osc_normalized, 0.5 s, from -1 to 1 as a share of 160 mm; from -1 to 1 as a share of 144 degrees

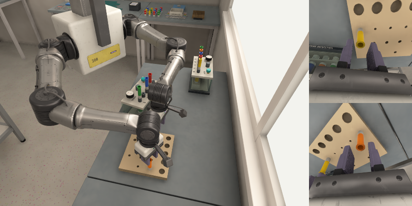R 648 -236 109, 0 0 -100, 1 -100 0, 32. L 564 -90 109, 0 0 -100, 26 -96 0, 31. Base. Camera 928 -518 739, -50 55 -67, 74 68 1

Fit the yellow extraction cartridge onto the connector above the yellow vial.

[0.005, 0.000, -0.166, 0.000, 0.000, 0.000, 0.32, -0.006, 0.000, -0.163, 0.000, 0.000, 0.000, 0.33, 0.000, 0.000, 0.000]
